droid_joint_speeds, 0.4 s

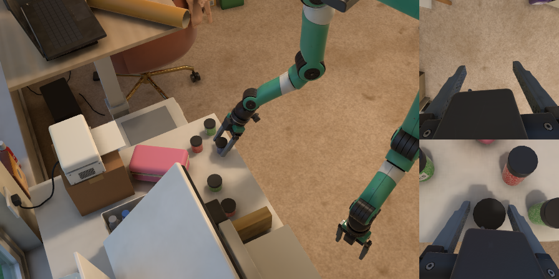R joints 43 -8 68 18 -30 -31, 245 -375 721, 47 -23 -85, -42 -91 1, 64. L joints 0 4 51 0 -55 0, 229 200 675, 0 0 -100, 0 -100 0, 80. Torso joints 384. Base. Camera 953 440 2224, -38 -46 -80, -70 71 -8

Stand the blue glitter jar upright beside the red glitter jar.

[0.03, -0.08, 0.16, -0.02, -0.09, 0.00, 0.00, 0.00, 0.00, 0.00, 0.00, 0.00, 0.00, 0.00, 0.000, 0.000, 0.000, 0.000]
